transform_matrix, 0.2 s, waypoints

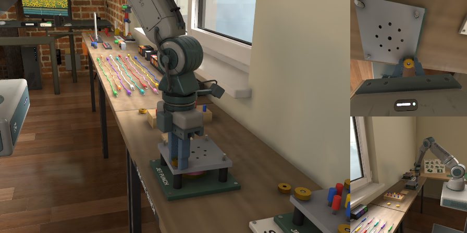R 514 -244 78, 1 0 -100, 27 -96 0, 27. Base. Camera 327 -883 428, 25 90 -35, 96 -26 2
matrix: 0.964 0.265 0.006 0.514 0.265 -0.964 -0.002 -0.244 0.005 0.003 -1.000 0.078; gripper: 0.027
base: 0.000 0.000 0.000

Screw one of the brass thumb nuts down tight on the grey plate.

matrix: 0.980 -0.200 0.004 0.513 -0.200 -0.980 -0.004 -0.243 0.004 0.004 -1.000 0.078; gripper: 0.000
base: 0.000 0.000 0.001
